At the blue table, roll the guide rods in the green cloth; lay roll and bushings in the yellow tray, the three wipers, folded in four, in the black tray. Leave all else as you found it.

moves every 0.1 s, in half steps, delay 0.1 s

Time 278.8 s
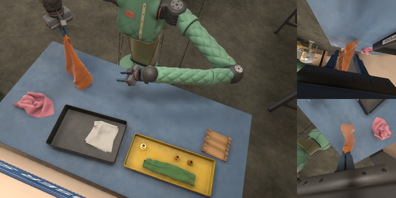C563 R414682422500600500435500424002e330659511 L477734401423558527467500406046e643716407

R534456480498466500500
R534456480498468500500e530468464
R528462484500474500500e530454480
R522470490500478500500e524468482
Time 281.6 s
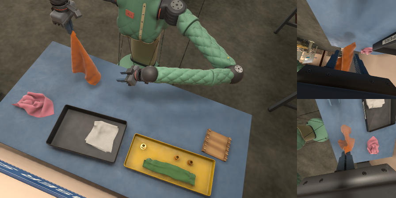C563 R425669415500600500467500406002e339649501 L477734401423558527467500406046e643716407

hold
hold
hold
hold
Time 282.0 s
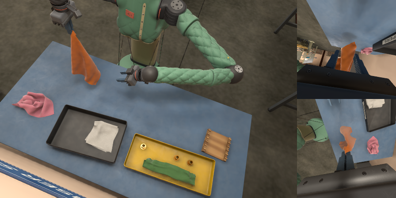C563 R425669415500600500467500406002e339649501 L477734401423558527467500406046e643716407

hold
hold
hold
hold
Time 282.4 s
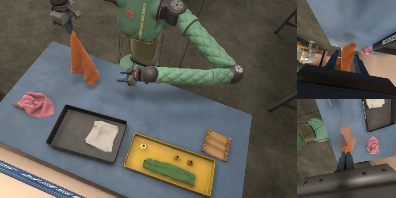C563 R425669415500600500467500406002e339649501 L477734401423558527467500406046e643716407

hold
hold
hold
hold
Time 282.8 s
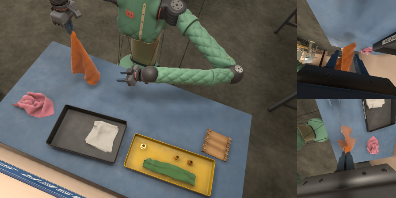C563 R425669415500600500467500406002e339649501 L477734401423558527467500406046e643716407

hold
hold
hold
hold
